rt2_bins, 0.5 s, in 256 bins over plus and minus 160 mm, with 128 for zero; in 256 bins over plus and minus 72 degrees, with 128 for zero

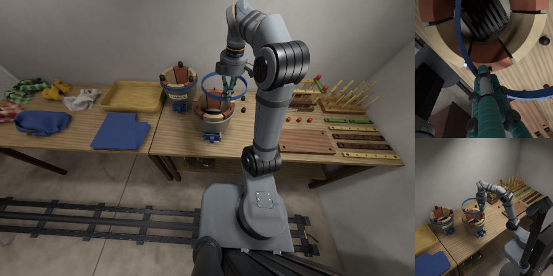R 528 106 275, -4 0 -100, 99 12 -4, 10. Base. Camera 10 173 725, 54 3 -84, 6 -100 0

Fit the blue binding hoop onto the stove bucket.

0 87 175 114 128 130 116 255 128 128 128
